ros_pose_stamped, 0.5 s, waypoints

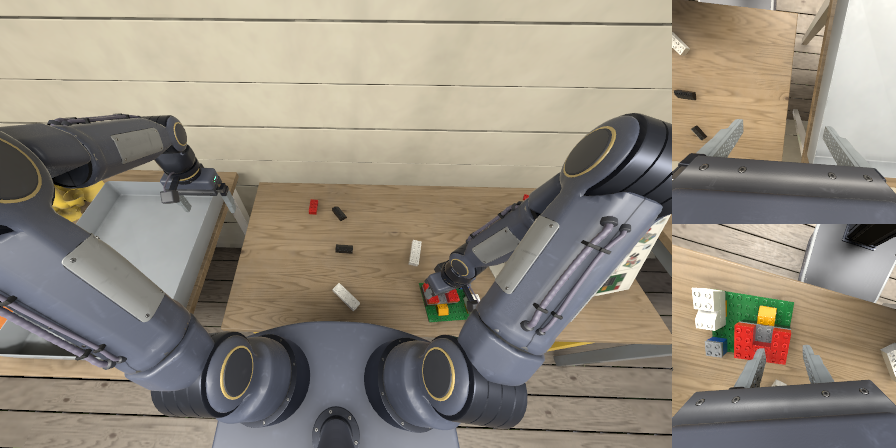R 292 -292 107, 0 0 -100, -33 94 0, 50. L 437 343 308, 0 0 -100, 0 100 0, 110. Base. Camera 43 1 836, 55 1 -83, 2 -100 0
right_pose: {position: {x: 0.2923, y: -0.2918, z: 0.1071}, orientation: {x: -0.168, y: 0.986, z: -0.002, w: 0.001}}
right_gripper: {position: 0.0504}
left_pose: {position: {x: 0.4374, y: 0.3434, z: 0.3076}, orientation: {x: 0.000, y: -1.000, z: -0.001, w: 0.001}}
left_gripper: {position: 0.1100}
base: {forward: 0.0000, left: 0.0000, turn_left: 0.000}

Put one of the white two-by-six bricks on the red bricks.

right_pose: {position: {x: 0.2983, y: -0.0934, z: 0.0729}, orientation: {x: -0.364, y: 0.931, z: -0.002, w: -0.002}}
left_pose: {position: {x: 0.4372, y: 0.3445, z: 0.3072}, orientation: {x: 0.000, y: -1.000, z: 0.000, w: 0.001}}
base: {forward: 0.0001, left: -0.0002, turn_left: 0.000}
